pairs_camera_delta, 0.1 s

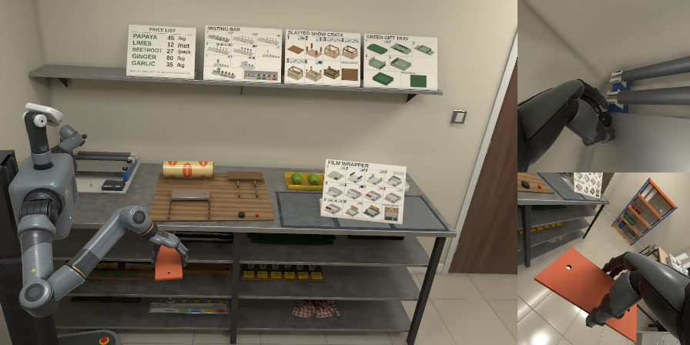R -321 308 1467, -6 90 43, 98 -4 21, 84, tips 17 -4 124, 28 97 125, 6 97 125, -17 97 122. L -1114 -86 2416, -7 90 43, 66 37 -65, 39, tips 17 -19 124, 26 -74 125, 6 -75 125, -13 -40 67. Base. Camera 1131, 6 -90 -43

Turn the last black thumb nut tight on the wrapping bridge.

R: position x=+0 y=-1 z=+0 grip=-15 thumb thumb_x=+2 thumb_y=+32 thumb_z=+1 index index_x=+5 index_y=-19 index_z=+2 middle middle_x=-5 middle_y=-10 middle_z=+0 ring ring_x=-7 ring_y=-5 ring_z=+1 | L: position x=+0 y=-1 z=+1 rotation rx=+1.3 ry=-15.1 rz=-7.1 thumb thumb_x=+0 thumb_y=+0 thumb_z=+0 index index_x=+0 index_y=+0 index_z=+0 middle middle_x=+0 middle_y=+0 middle_z=+0 ring ring_x=+0 ring_y=+0 ring_z=+0 | base forward=+0 left=+0 turn_left=+0.0
